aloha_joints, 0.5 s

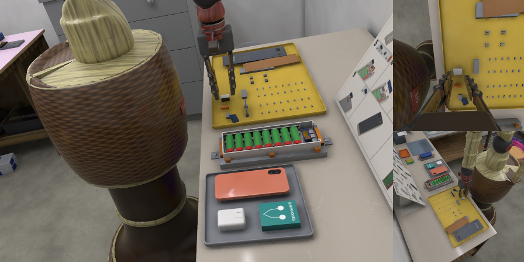R joints -11 10 43 127 -35 0 -49, 317 58 810, 0 0 -100, 100 8 0, 33. Torso joints 249. Camera 435 -822 1314, -20 79 -58, 98 11 -19
[-0.199, 0.178, 0.748, 2.208, -0.609, 0.004, -0.847, 0.25, 0.249]

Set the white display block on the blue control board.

[-0.204, 0.133, 0.909, 2.094, -0.606, 0.005, -0.836, 0.25, 0.249]
